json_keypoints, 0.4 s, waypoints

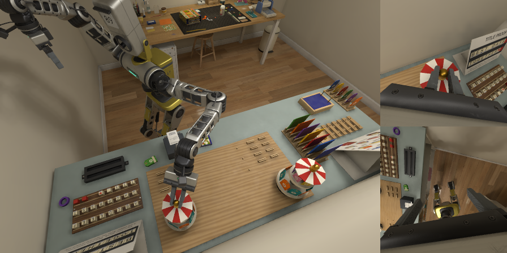R 398 -66 503, 0 0 -100, 0 -100 0, 110. L 392 675 260, 62 34 -71, 48 -88 0, 21. Base. Camera 437 811 921, -39 -42 -82, -71 70 -2
{"right": {"points": [397.8, -66.6, 623.3, 398.0, -1.3, 503.5, 397.9, -131.3, 503.2]}, "left": {"points": [317.0, 634.0, 345.2, 401.5, 656.6, 260.5, 381.8, 692.6, 260.4]}, "base": [0.0, 0.0, 0.000]}

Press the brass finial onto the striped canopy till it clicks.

{"right": {"points": [397.3, -66.9, 623.3, 397.6, -1.6, 503.5, 397.4, -131.6, 503.2]}, "left": {"points": [316.8, 634.1, 348.5, 405.5, 649.3, 264.0, 377.5, 700.2, 263.7]}}
